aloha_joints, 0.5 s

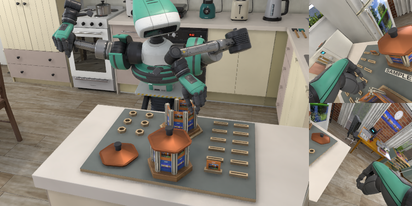R joints 147 79 -84 116 -85 105 -137, 399 -325 287, 0 0 -100, 99 -12 0, 0, tips 13 41 124, 19 51 125, 6 44 68, -10 41 60, -21 40 55. L joints -36 135 61 103 78 -101 101, 549 273 154, 1 12 -99, -58 -81 -10, 4, tips 15 -33 124, 16 -61 126, 7 -43 74, -10 -41 66, -22 -40 59. Torso joints 185. Base. Camera 1543 412 718, -85 -25 -47, -27 96 -3
[-0.627, 2.361, 1.068, 1.796, 1.360, -1.754, 1.756, 0.04, 0.015, -0.033, 0.124, 0.016, -0.061, 0.126, 0.007, -0.043, 0.074, -0.010, -0.041, 0.066, -0.022, -0.040, 0.059, 2.570, 1.377, -1.461, 2.027, -1.485, 1.838, -2.392, 0.00, 0.013, 0.041, 0.124, 0.019, 0.051, 0.125, 0.006, 0.044, 0.068, -0.010, 0.041, 0.060, -0.021, 0.040, 0.055, 0.185, 0.000, 0.000, 0.000]

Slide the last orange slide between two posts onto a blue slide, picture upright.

[-0.694, 2.258, 1.036, 1.650, 1.252, -1.357, 1.313, 0.04, 0.015, -0.033, 0.125, 0.015, -0.062, 0.126, 0.007, -0.044, 0.074, -0.010, -0.040, 0.066, -0.021, -0.039, 0.060, 2.571, 1.376, -1.461, 2.027, -1.484, 1.839, -2.392, 0.00, 0.014, 0.043, 0.122, 0.019, 0.048, 0.124, 0.006, 0.044, 0.068, -0.010, 0.041, 0.060, -0.021, 0.040, 0.055, 0.185, 0.000, 0.000, 0.000]
